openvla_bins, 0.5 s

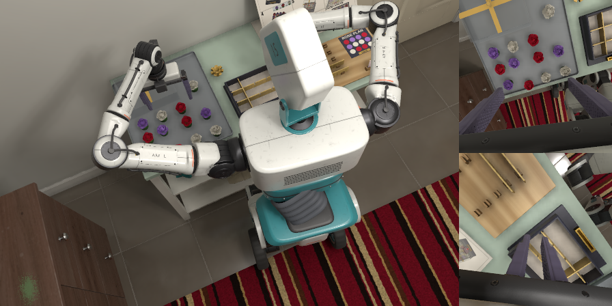R 206 -316 1588, 10 38 92, -43 85 -31, 22. L -201 -178 1400, 11 39 92, 96 -27 0, 128. Base. Camera 1461, -11 -39 -92

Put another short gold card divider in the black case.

190 109 129 121 100 60 44 128 128 128 128 128 128 255 128 128 128
